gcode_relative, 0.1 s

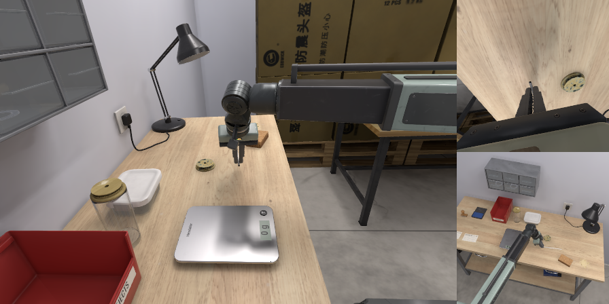R 749 -272 47, 4 -43 -90, 100 9 0, 5. Camera 715 415 439, 8 -88 -47, -100 -6 -6

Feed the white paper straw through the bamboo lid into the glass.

G91 G1 X0.1 Y0.0 Z11.5 A-1.1 B0.0 C0.0 S7.0
